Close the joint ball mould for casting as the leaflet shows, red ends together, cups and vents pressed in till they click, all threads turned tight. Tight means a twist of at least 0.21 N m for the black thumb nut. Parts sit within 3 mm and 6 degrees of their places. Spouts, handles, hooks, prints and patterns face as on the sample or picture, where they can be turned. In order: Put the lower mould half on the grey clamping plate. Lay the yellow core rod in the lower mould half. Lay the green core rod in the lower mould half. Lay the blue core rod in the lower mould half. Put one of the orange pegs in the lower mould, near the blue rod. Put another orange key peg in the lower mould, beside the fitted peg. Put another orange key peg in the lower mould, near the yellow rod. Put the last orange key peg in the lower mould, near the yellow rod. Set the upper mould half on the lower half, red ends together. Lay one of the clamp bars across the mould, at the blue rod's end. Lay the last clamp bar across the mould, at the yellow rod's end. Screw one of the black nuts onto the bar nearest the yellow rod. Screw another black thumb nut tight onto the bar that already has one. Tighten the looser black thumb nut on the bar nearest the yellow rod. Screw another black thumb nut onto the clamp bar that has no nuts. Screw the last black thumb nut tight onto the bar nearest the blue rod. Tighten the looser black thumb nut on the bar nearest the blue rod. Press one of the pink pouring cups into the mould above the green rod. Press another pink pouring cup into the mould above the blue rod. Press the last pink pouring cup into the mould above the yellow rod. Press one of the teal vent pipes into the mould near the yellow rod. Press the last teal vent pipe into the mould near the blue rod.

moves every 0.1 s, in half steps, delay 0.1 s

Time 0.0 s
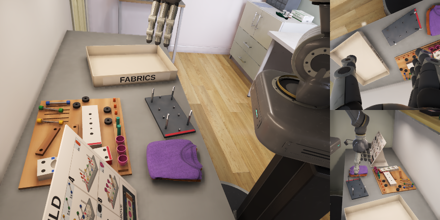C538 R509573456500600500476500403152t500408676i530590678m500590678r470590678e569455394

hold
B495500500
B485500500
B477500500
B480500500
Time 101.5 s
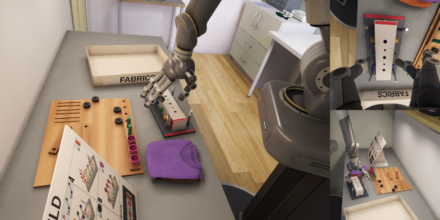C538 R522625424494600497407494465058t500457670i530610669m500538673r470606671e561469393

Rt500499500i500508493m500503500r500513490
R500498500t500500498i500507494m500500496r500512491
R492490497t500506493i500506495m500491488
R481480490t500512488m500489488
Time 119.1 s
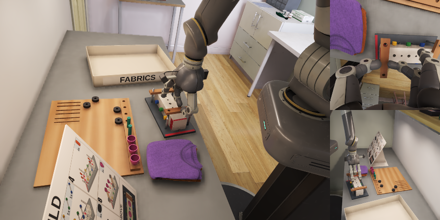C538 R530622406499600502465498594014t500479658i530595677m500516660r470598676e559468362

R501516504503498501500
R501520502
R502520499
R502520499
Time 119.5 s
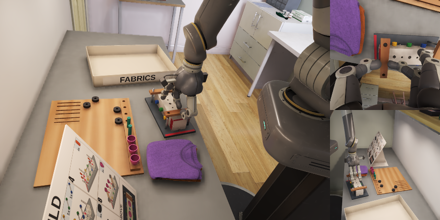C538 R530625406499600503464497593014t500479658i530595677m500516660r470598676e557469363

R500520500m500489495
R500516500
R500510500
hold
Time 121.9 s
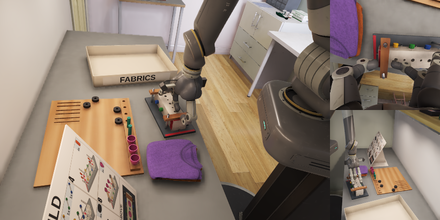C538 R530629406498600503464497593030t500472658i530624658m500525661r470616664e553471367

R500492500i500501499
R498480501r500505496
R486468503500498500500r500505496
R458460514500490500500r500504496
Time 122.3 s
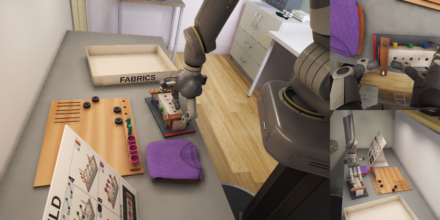C538 R530626406498600503464497593030t500472658i530624657m500525661r470621661e555470366

R431458522499484498500
R414468528499480498500r500504497
R407480531500478500500r500503497
R403490533500478500500r500504496
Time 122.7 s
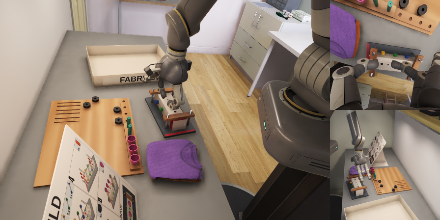C538 R514618411498600502452497588030t500472658i530625657m500525661r470622659e554470363

R403494533500478500500r500502498
R403496533500478500500r500501499
R403500531500478500500e447544514
R403504533501478502500e447548518
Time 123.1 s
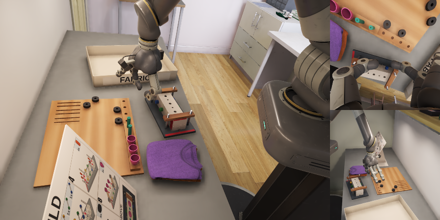C538 R492617418499600502438498578030t500472658i530625657m500525661r470625657e544478365

R403510531501478502500e450550526
R403512533499478503500e452554531
R405516532499478503500
R405522532501480502500
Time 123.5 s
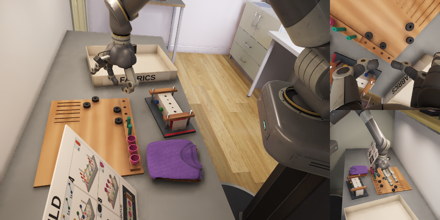C538 R471619425499600501425499566030t500472658i530625657m500525661r470625657e532490370

R411530530501480502500
R420540526501482502500
R436546522499486503500
R458546514499490503500
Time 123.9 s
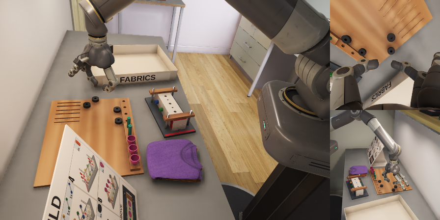C538 R452627431500600501416500555030t500472658i530625657m500525661r470625657e521506378

R479540508
R493530503501498504500
R498518501
hold
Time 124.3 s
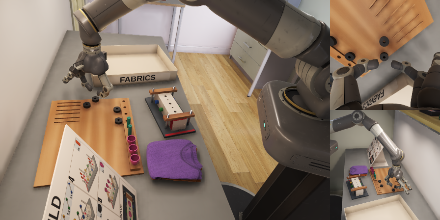C538 R447635433499600500414499551030t500472658i530625657m500525661r470625657e517515383

hold
hold
hold
R499508498
R499518498500502500500
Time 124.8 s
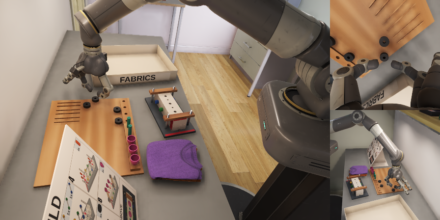C538 R448635433498600501414498552030t500472658i530625657m500525661r470625657e517515383

R499524498
R500522500
R502518499
R502510499
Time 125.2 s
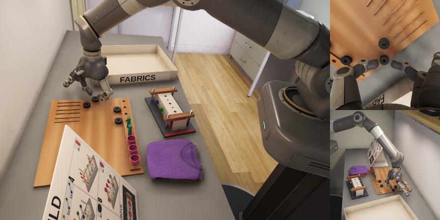C538 R447640433499600501415498552030t500472658i530625657m500525661r470625657e516518383

R500504500
hold
hold
Rt500504500m500495500
Rt500505500m500494500
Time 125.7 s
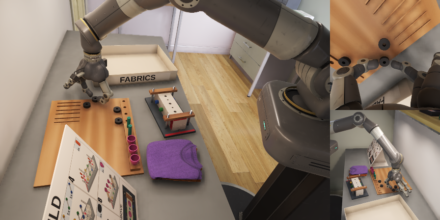C538 R447641433498600501415498552029t500472658i530625657m500525661r470625657e516519383

hold
Rt500504500m500494500
Rt500503500m500494500
Rt500499499m500497498
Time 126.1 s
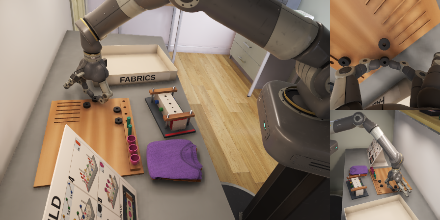C538 R447641433498600501415498552020t500477659i530625657m500520661r470625657e516519383

Rt500502497i500496504m500493495r500496504
Rt500505496i500493506m500489493r500493506
R500498500t500507496i500493506r500493506
R500484500t500509496i500492506m500488495r500492506
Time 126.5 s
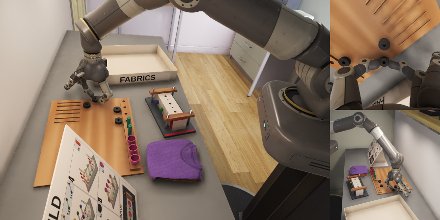C538 R448641433498600501415498552020t500475658i530620661m500518660r470620661e516519383

R504464499i500492506r500492506
R518442495500498500500i500492506r500492506
R535428491500496500500i500492505r500492505
R559430486500494500500i500492505r500492505e536420471
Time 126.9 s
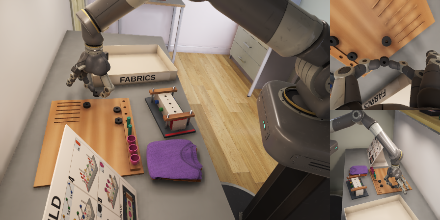C538 R450632432498600501414498551019t500476658i530612667m500519661r470612667e518513382

R578442481499492498500i500492505r500492505e544418470
R590458477499492498500i500492505r500492505
R596468476499490498500r500492504
R598474476499490498500
